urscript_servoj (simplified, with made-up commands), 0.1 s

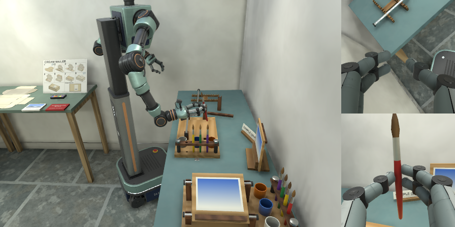R joints -59 43 76 -121 -78 -87, 191 -602 214, 93 -31 18, -32 -95 -1, 6, tips 0 -12 145, 12 11 146, -12 11 146. L joints -47 27 138 48 -51 17, 283 153 192, 44 -57 -70, -90 -27 -34, 22, tips 0 20 146, 12 -19 147, -12 -19 146. Torso joints 865. Base. Camera -409 -1498 767, 36 80 -48, 89 -45 -6
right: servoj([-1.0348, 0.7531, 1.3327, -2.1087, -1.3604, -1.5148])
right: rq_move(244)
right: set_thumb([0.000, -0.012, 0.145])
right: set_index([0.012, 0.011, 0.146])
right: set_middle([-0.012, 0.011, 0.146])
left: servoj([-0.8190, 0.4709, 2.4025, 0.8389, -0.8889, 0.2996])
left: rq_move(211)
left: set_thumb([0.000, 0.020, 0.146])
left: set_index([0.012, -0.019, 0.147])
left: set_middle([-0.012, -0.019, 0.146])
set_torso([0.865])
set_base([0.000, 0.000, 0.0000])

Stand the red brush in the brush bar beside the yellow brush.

right: servoj([-1.0348, 0.7533, 1.3338, -2.1083, -1.3596, -1.5159])
right: rq_move(255)
right: set_thumb([0.000, 0.008, 0.135])
right: set_index([0.012, -0.005, 0.139])
right: set_middle([-0.012, -0.005, 0.139])
left: servoj([-0.8177, 0.4711, 2.4017, 0.8393, -0.8894, 0.3001])
set_base([-0.006, -0.009, -0.1123])
